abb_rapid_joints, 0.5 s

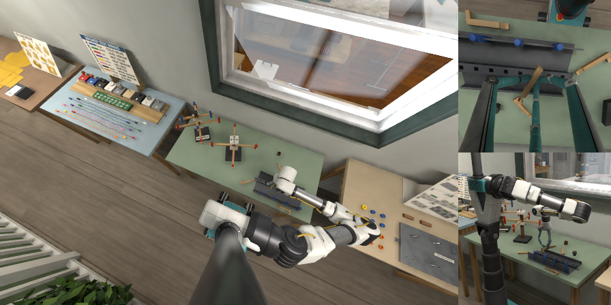R joints 57 60 -93 140 53 -82 17, 346 -191 86, 1 0 -100, 42 91 1, 5, tips 0 -13 197, 4 6 197, -3 6 197. Torso joints 421. Base. Camera 35 12 1178, 35 15 -92, 39 -92 -1
MoveAbsJ [56.9,60.5,-93.3,139.7,53.5,-82.3,17.2], vmax, fine, tool0;
g_MoveTo 5.3;
Set_thumb [0.0,-13.3,197.3];
Set_index [3.8,6.0,196.8];
Set_middle [-2.9,6.1,197.3];
Set_torso [421.2];
Set_base [0.0,0.0,0.0];

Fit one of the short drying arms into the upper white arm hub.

MoveAbsJ [68.2,40.4,-86.8,132.4,69.5,-93.2,13.2], vmax, fine, tool0;
g_MoveTo 56.5;
Set_thumb [0.0,21.9,180.8];
Set_index [-34.9,-20.2,170.9];
Set_middle [35.7,-21.2,170.3];
